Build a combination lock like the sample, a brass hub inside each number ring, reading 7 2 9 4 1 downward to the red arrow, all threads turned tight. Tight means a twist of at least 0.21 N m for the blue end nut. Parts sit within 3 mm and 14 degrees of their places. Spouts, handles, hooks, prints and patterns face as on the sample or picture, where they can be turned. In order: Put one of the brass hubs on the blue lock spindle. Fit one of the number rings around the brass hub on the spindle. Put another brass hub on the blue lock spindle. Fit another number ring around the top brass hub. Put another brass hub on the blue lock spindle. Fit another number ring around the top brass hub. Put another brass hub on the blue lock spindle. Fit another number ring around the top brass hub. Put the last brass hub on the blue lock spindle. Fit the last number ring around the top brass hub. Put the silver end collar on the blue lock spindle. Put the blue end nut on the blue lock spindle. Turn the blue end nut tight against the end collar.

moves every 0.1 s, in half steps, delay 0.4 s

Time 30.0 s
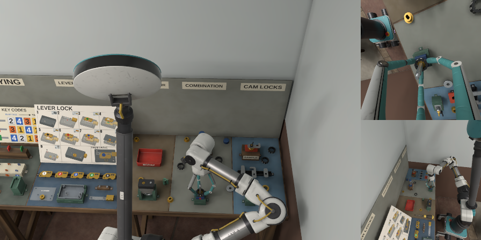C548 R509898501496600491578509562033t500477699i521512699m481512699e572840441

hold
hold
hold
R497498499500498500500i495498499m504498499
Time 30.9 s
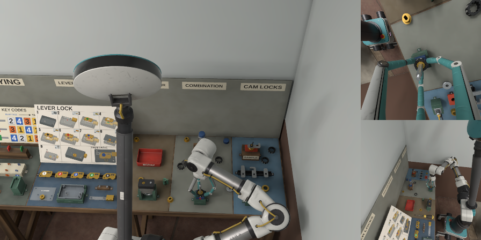C548 R509899502495600495578507562034t500477700i520512699m480511699e574842439

R497428499t500496500i503502500m497502500
R496400497500498500500m497502500
R496382497502496499500
R492382497502492499500e477454507
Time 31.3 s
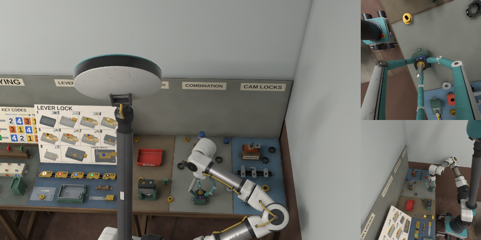C548 R509898502495600495577507563038t500475700i522512699m479512699e573841439

R470406497503490496500e473452513
R444440498503488496500
R411488499503488496500
R389528500503488496500
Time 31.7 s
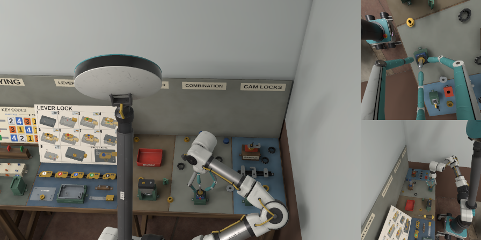C548 R509883502495600496576507564045t500471700i525514699m476514699e570835439

R380562500503486496500
R382584500504486498500e463490565
R393600499504488498500e466498563
R408612498504488498500e471510563
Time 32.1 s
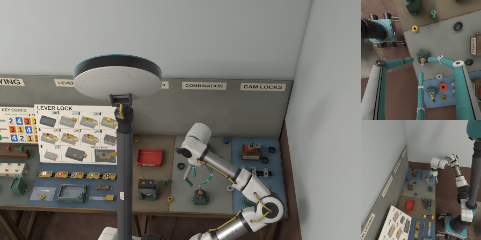C548 R498876502497600497572504570045t500471700i525514699m476514699e565827445

R428612497504488498500e481520556
R450606498504490498500e491530546
R470584497503492501500e496530533
R485560496503494501500
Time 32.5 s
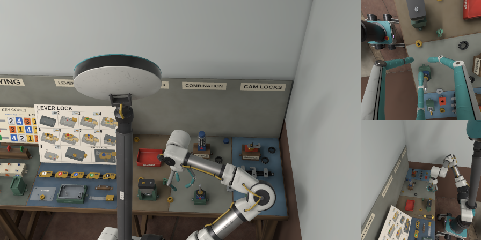C548 R483888503499600498567502574045t500471700i525514699m476514699e558825455

R492534497
hold
hold
hold
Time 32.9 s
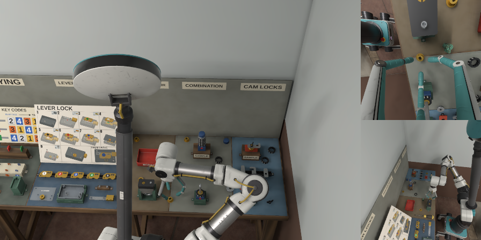C548 R475904503500600500563500577045t500471700i525514699m476514699e556829462

hold
hold
hold
R497506499t500506500i496498500m504497500
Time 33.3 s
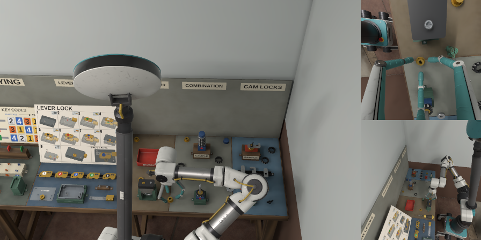C548 R475908502500600500562500578045t500471700i525514699m476514699e557830462

R496514497499498498500
R496520497t500506500i496498500m504498500
R496522497t500506500i496498500m504498500
R496518497500498500500t500506500i496498500m504498500
R496512497t500506500i496498500m504498500
R497506499t500506500i496498500m504498500
